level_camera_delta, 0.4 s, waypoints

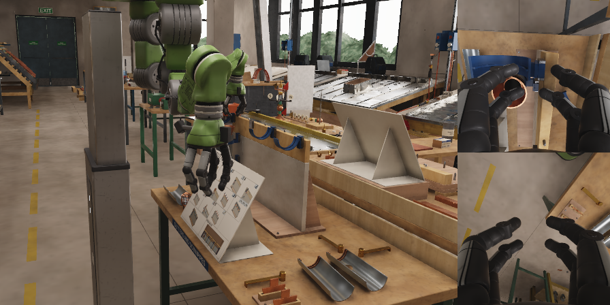R -40 287 926, 0 100 0, 54 0 84, 33, tips 18 -24 146, 18 25 147, -18 24 147, -18 -24 146. L 24 282 2052, -7 98 18, 92 -1 40, 42, tips 18 30 147, 18 -28 147, -18 -21 145, -18 16 144. Base. Camera 647, 0 22 97, 100 -2 0

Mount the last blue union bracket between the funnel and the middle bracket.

R502500501500500500499t500500500i500501500m500500500r500501500 L496458500496480497498t500498500i500500500m500494501r500513504 B500500500
